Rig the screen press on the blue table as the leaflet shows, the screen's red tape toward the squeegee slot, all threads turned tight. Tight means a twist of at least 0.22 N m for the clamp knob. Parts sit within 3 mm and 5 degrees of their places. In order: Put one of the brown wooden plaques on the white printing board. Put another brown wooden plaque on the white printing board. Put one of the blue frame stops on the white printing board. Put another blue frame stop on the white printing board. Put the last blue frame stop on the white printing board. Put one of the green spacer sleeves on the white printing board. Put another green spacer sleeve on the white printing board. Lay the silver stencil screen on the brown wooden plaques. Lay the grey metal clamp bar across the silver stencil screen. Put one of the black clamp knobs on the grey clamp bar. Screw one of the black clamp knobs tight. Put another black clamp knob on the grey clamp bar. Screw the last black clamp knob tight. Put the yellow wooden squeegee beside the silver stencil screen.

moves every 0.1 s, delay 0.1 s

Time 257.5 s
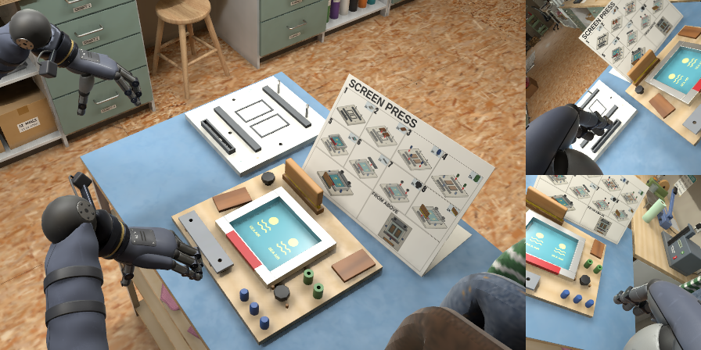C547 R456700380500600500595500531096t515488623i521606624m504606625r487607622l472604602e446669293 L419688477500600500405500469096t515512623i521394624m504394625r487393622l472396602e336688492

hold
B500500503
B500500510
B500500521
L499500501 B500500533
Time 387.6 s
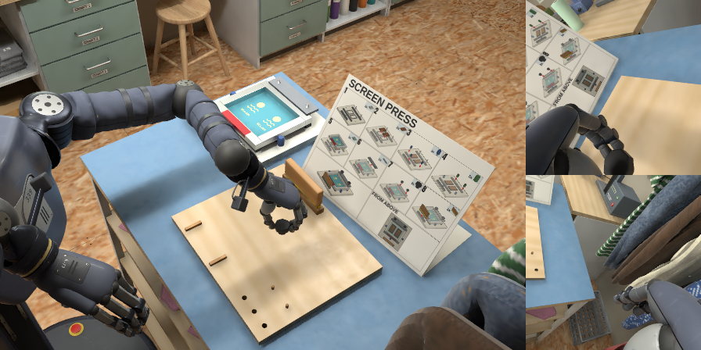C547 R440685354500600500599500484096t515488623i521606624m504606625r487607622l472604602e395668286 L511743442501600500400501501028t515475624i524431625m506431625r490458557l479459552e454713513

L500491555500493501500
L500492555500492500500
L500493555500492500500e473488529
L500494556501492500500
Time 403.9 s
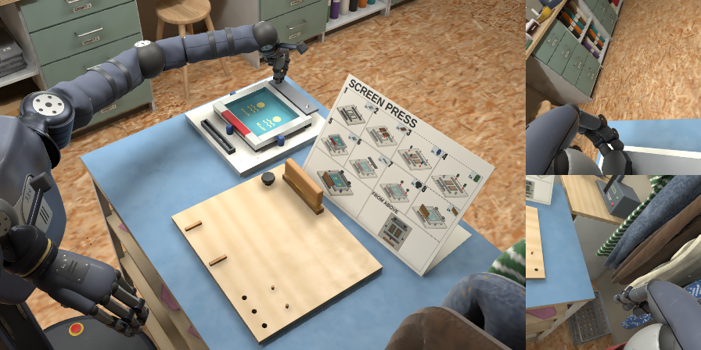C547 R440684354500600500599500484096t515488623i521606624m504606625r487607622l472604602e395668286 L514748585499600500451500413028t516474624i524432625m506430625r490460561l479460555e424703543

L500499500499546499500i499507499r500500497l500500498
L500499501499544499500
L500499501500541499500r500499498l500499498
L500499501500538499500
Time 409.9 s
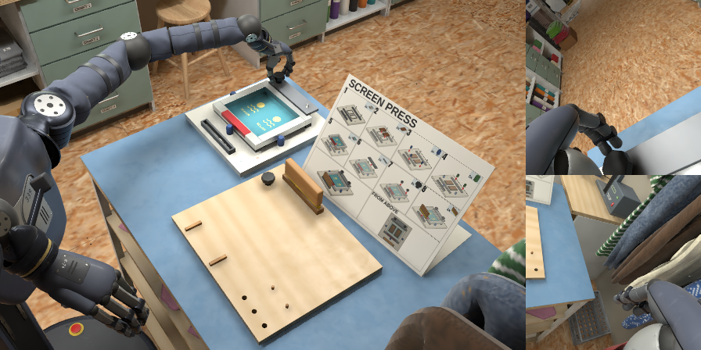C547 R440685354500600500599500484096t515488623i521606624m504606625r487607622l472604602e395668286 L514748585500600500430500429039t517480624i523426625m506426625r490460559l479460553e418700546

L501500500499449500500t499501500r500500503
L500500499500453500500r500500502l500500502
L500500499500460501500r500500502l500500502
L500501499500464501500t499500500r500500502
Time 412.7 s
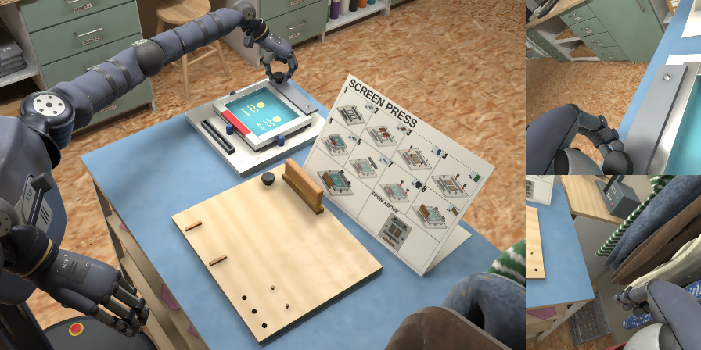C547 R441685354500600500599500484096t515488623i521606624m504606625r487607622l472604602e395668286 L514748585500600500400500503029t517475624i524432625m506431624r490459557l478458551e427702541

hold
hold
L501500500500498500500t498489497i500504499m500504498
L501500500500495500500t500497500i500501500m500501500
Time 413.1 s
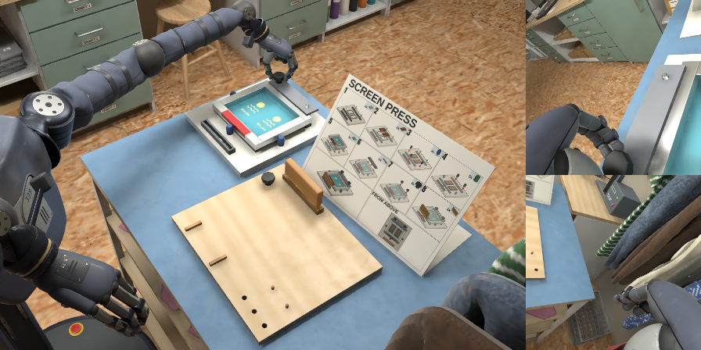C547 R440685354500600500599500484096t515488623i521606624m504606625r487607622l472604602e395668286 L514748585500600500400500503029t516475624i523431625m507431625r490458556l478458551e428702541

L501499501500488500500t500501500i500499500m500499500
L501499501500479499500t501502500i500497500m500498500
L500500500500471499500t501502500i500496500m500496500
L500500499499465500500t501502500i500496500
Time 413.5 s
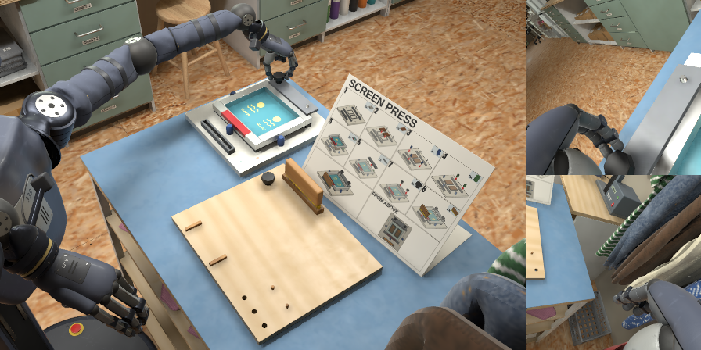C547 R440685354500600500599500484096t515488623i521606624m504606625r487607622l472604602e395668286 L514747585500600500404500474034t516478624i524429625m507429625r490458556l478458551e419702545

L500500499499462500500e495494504
L501500499500459500500t499502500i500498500m500499500r500501504l500501503
L501500500500456500500m500499500
L501500500500452500500r500503505l501502506
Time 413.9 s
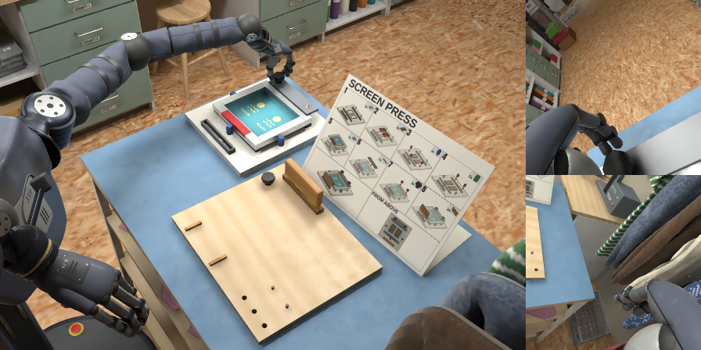C547 R440685354500600500599500484096t515488623i521606624m504606625r487607622l472604602e395668286 L514748585500600500429500429039t517480625i524426625m507426625r490459558l478459553e418701546

L500500500500449500500t499501500r500501505
L500500499500453500500r500500504l500500503
L500501499500459501500r500499503l500500502
L500501499500464501500r500500502l500500502
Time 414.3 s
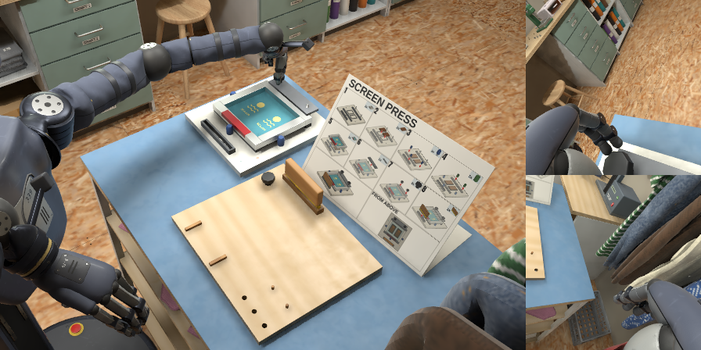C547 R440685354500600500599500484096t515488623i521606624m504606625r487607622l472604602e395668286 L514747585501600500492500400040t516481625i524426625m507426625r490460564l478460557e432703538

L500501498500476501500r500500502
L499501498500489501500
hold
hold
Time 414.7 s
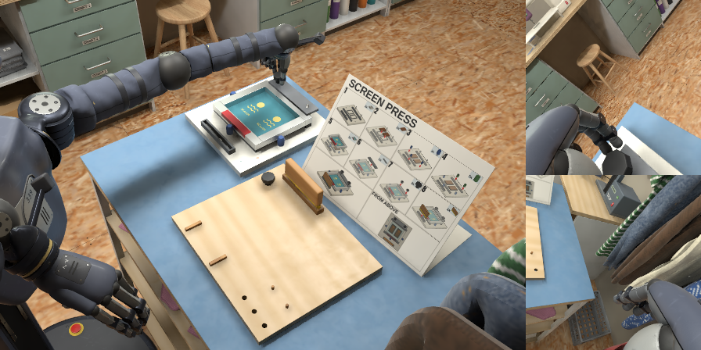C547 R441685354500600500599500484096t515488623i521606624m504606625r487607622l472604602e395668286 L515747585500600501521501402040t515481625i524426625m507426625r490460566l478461559e445701527

hold
hold
L500500499499501500500t500494500i500506500m500506500
L500500499499503500500t500497500i500503500m500502500
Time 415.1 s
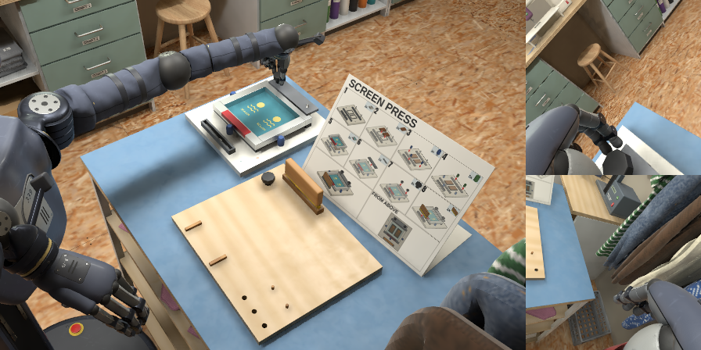C547 R441685354500600500599500484096t515488623i521606624m504606625r487607622l472604602e395668286 L514748585500600500520500402039t515480625i524427625m507427625r490460566l478460559e445701527

L499500500500506500500t500493499m500502500r500500499
L500500500500512500500t500489497i499504499m499504498r500500497l500500498
L500500501500526500500t501484496i499507499m499507498l501500497e467502527
L500499501500538499500t501484496i499508498m500508498r500500497
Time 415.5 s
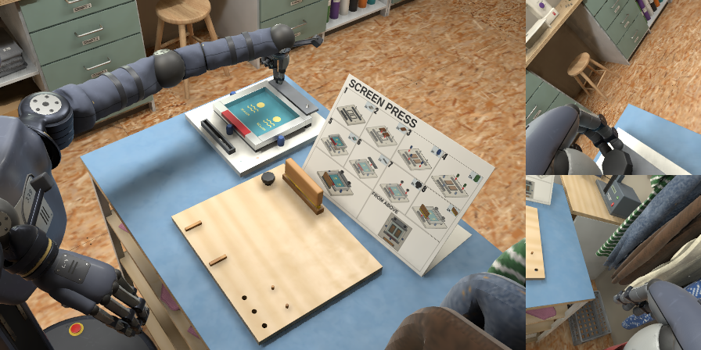C547 R440685354500600500599500484096t515488623i521606624m504606625r487607622l472604602e395668286 L515748585500600500506500400030t516474624i523430625m506429625r490460564l478460558e441703531

L499499501500544499500r500500497l501499498
L499499501499546500500t500484496m500508498l501500498
L500499501499546500500m500507498r500500497l500500498
L500499501500546499500l500500498
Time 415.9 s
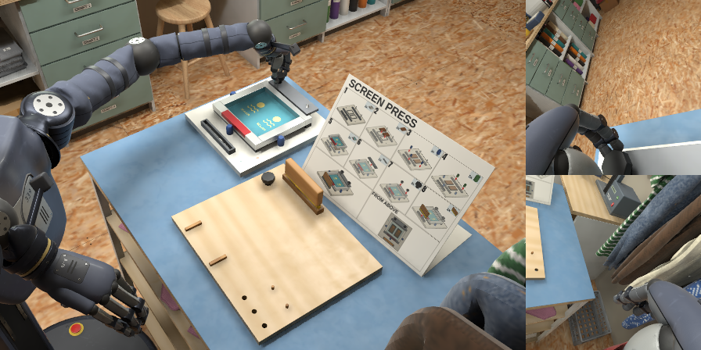C547 R440684354500600500599500484096t515488623i521606624m504606625r487607622l472604602e395668286 L514748585499600500444499417029t517474624i523431625m506430625r490460561l479460555e424702543

L500499501500543499500t499484496r500499497l500500498
L500499501500541499500
L501499501500539499500r500499498l500499498
L501499502500536499500
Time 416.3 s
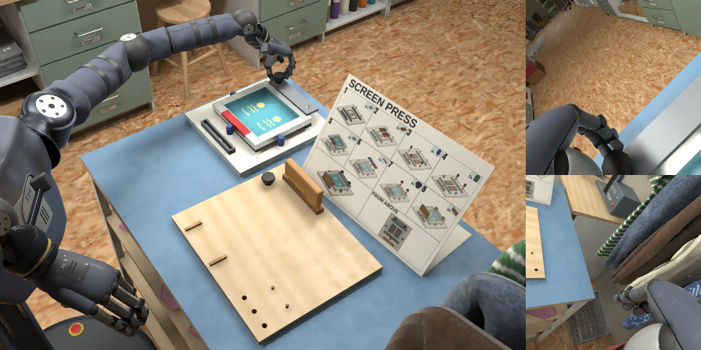C547 R440684354500600500599500484096t515488623i521606624m504606625r487607622l472604602e395668286 L514748585499600500404499473029t516475624i523431625m506431625r490459558l479460553e420702545

L501499501499532499500
L501499501499520499500r499499499l500499499
L501499500500507499500
hold
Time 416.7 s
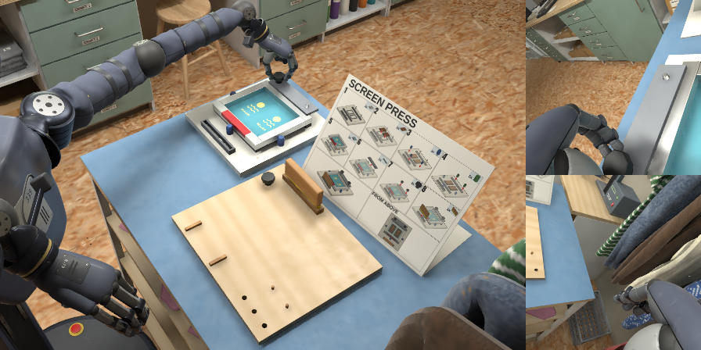C547 R440685354500600500599500484096t515488623i521606624m504606625r487607622l472604602e395668286 L514748585500600500400500504029t517475624i523432625m506431625r490458557l478458551e428702541

Lt497483495r500498499
Lt498488497i500504499m500504498r500499499
L501499500500498500500t499497500i500501500m500501500r500501500
L501499500500494500500t500501500i500499500m500499500
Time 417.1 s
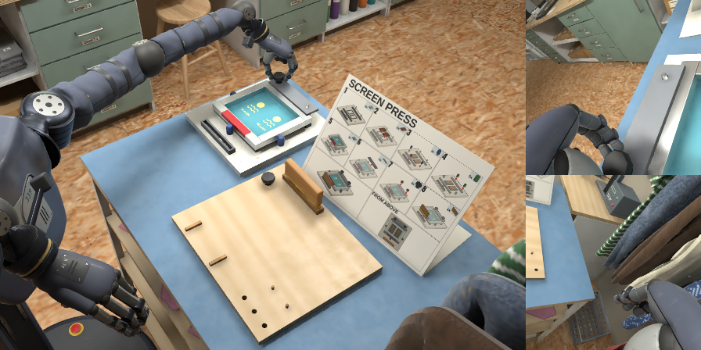C547 R440685354500600500599500484096t515488623i521606624m504606625r487607622l472604602e395668286 L514748585499600500400499503029t517475624i524431625m506430625r490458556l478458551e427702541

L501499501500486499500t500502500i500498500m500498500
L501500501500479499500t501503500i500496500m500496500e477496511
L500500500499471500500i500496500
L500500499499465500500i500499500
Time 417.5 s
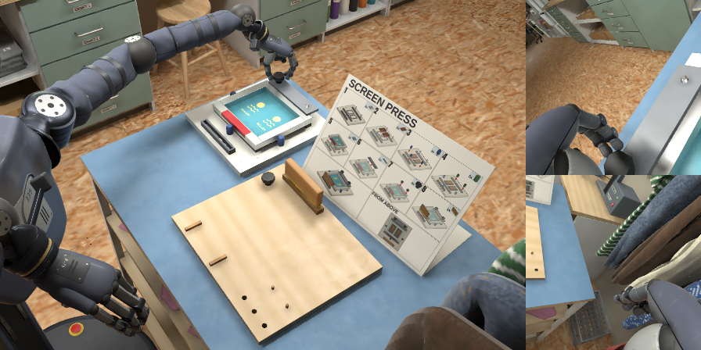C547 R440684354500600500599500484096t515488623i521606624m504606625r487607622l472604602e395668286 L514748585500600500404500473037t517479625i524428625m506427625r490459556l478458551e420701545

L500500499500461500500t499502500i500499500r500500502l500501502
L500500499500458500500r500501506l501502503
L501500500500456500500i500498500m500499500l501502506
L501500500500452500500t499501500
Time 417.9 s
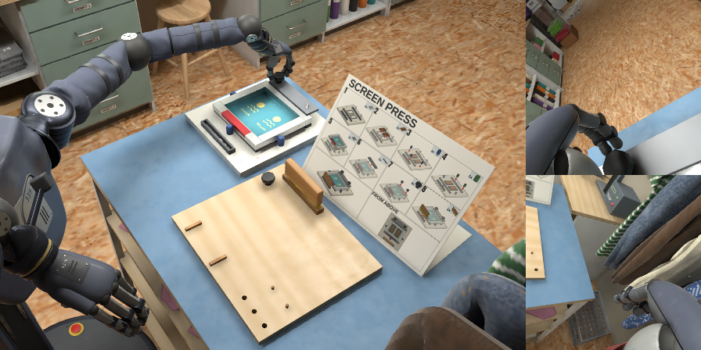C547 R440685354500600500599500484096t515488623i521606624m504606625r487607622l472604602e395668286 L514748585500600500437500422039t516480625i524427625m506426625r490460561l479460555e420701545

L501500500500449500500i500499501r500500502l500500503
L500500499500453500500t499500500r500500502l500500502
L500501499500460501500r500500502l500500502
L500501499500465501500r500500502
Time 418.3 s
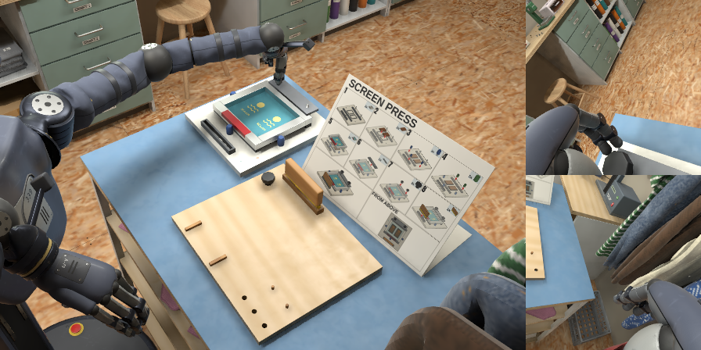C547 R440685354500600500599500484096t515488623i521606624m504606625r487607622l472604602e395668286 L514748585501600500500500400040t515481625i524426626m506425625r490460564l478461558e437703535

L500500498500478501500r500500502
L499500498500491501500
hold
hold
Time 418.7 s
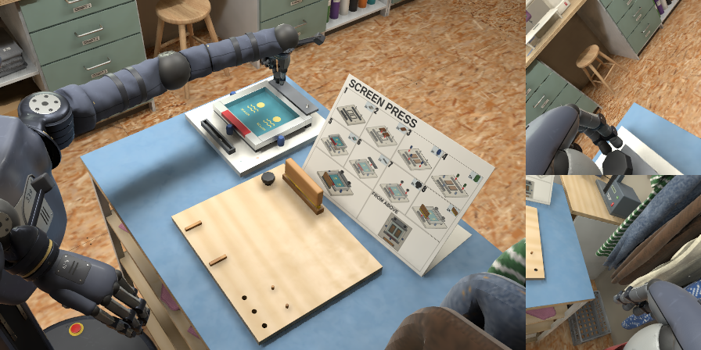C547 R440685354500600500599500484096t515488623i521606624m504606625r487607622l472604602e395668286 L514747585500600501520501402040t515481625i524426626m506425625r490460566l478460559e445702528

hold
hold
L500500499499501500500t500492500i500506500m500507500
L500500500500503500500t500489500m500511500
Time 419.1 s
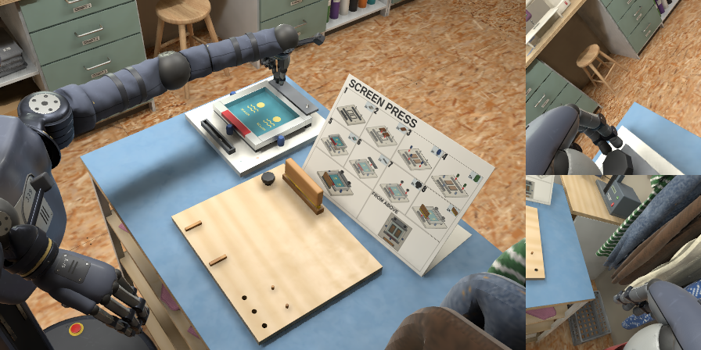C547 R441685354500600500599500484096t515488623i521606624m504606625r487607622l472604602e395668286 L514748585500600500519500402038t515480625i524427626m506426625r490460566l478460559e445702528

L499500500500506500500t500495500i500507500
L500500500500512500500i500502500m500501500e482500516
L500500500500526500500t500493498i499505499m500503498r500500499
L500500500499538500500t500485496i499507498m500505497r500500497l501500498
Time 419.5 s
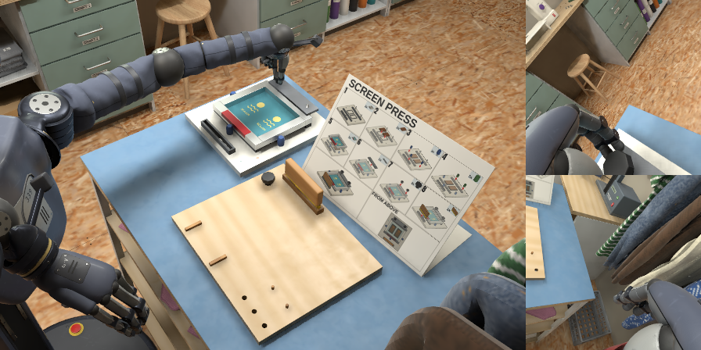C547 R440685354500600500599500484096t515488623i521606624m504606625r487607622l472604602e395668286 L514748585500600501505501400031t516477625i524431626m506431626r490460566l478460559e441702532

L500500500499544499500t500481495i499509498m500508497
L500500500499545499500r500500497l501500497
L500499500500546499500t500482495i499509498m500508498r500500497
L500499500500545499500l501500498
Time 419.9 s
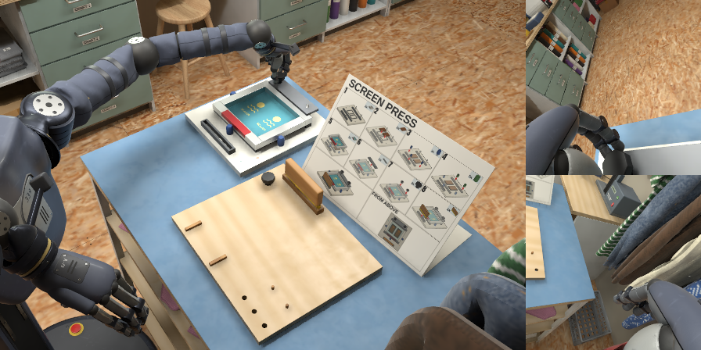C547 R440684354500600500599500484096t515488623i521606624m504606625r487607622l472604602e395668286 L514748585500600500436500423028t516474624i524432626m506431625r490460562l479460556e421701545

L501499500500543499500m500509497r500500497l500500498
L501499500500541500500
L501499501500538500500r500499497l500500498
L501499501500536499500
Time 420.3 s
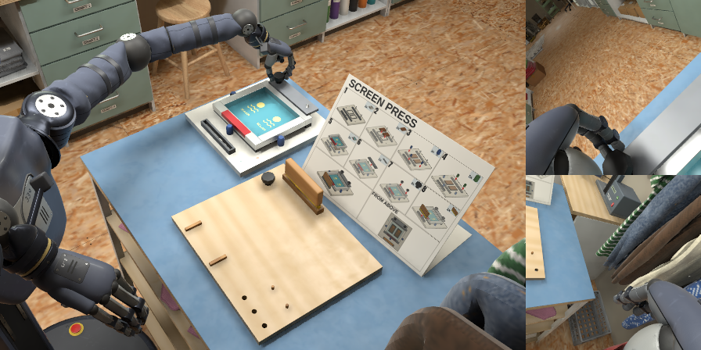C547 R440684354500600500599500484096t515488623i521606624m504606625r487607622l472604602e395668286 L514748585499600500406499467028t516475624i524432626m506431625r490460559l479460554e418701546

L500499500500532499500m500508498r500499498l500499498
L500499500500519500500
L501499500500507500500
Lt499481495r500499499l500499499
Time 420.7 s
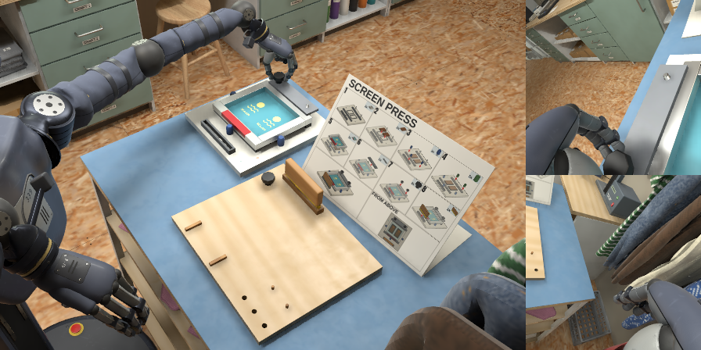C547 R440685354500600500599500484096t515488623i521606624m504606625r487607622l472604602e395668286 L514748585500600500400500504028t516475625i524433626m506432625r490459557l478459552e428702541

hold
L501499500500499500500t499487497i499505498m500505498
L500500499500497500500t500496499i500502499m500501499
L500500500500494500500t500501500i500499500m500499500r500501501l500501501
L500499500500487501500t500502500i500498500m500498500
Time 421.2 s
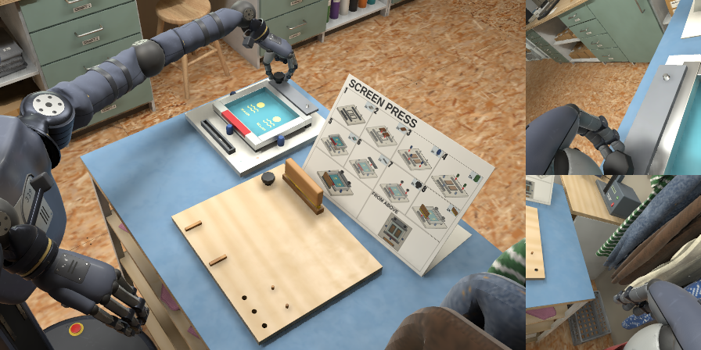C547 R440685354500600500599500484096t515488623i521606624m504606625r487607622l472604602e395668286 L514748585500600500400500501030t516476625i524432625m506431625r490458557l478459552e426702542

L500499500500479500500t501503500i500496500m500497500
L500500500500470500500t501503500i500494500m500495500
L500500500500464500500t500504500i500494500m500495500r500500503l501501503
L500500499500461500500t499502500i500497500m500497500r500501504l501501504e493495503
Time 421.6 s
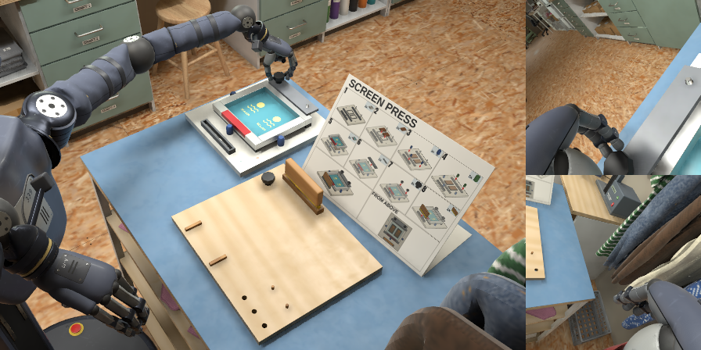C547 R440685354500600500599500484096t515488623i521606624m504606625r487607622l472604602e395668286 L514748585500600500404500472036t516480625i524428625m506428625r490459557l478460552e419702545

L500500499500459500500l501501503
L501500500500456500500r499499504l500500502
L501501500500452500500r500499504l500500502
L501500500500449500500e537504479
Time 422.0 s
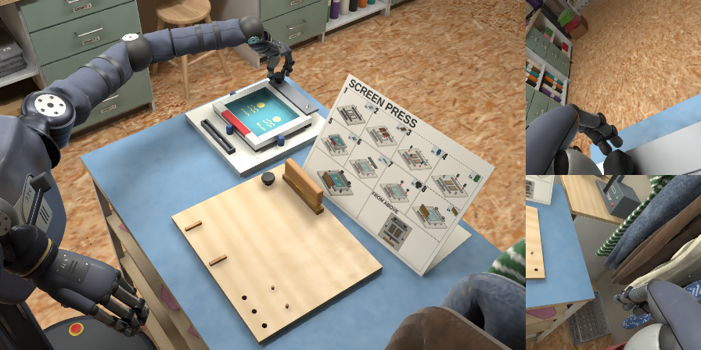C547 R440685354500600500599500484096t515488623i521606624m504606625r487607622l472604602e395668286 L514748585500600500444500417041t515482625i524425625m506425625r490460563l478461556e424702543

L500500499500453500500t500499500r500500502l500500502
L500499499500460500500r500501501
L500500499500465501500l500500502
L500500499500477501500r500500501l501500501
